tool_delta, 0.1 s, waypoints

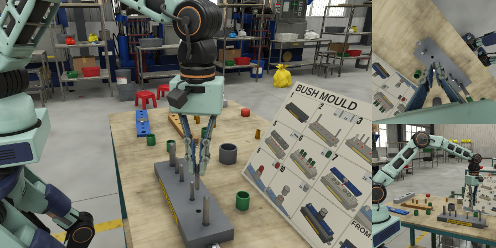R 21 288 479, 0 100 0, -98 0 20, 9. Base. Camera 431, 0 38 93, 100 1 0

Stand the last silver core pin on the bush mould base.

R510497527501500500491 B500500500
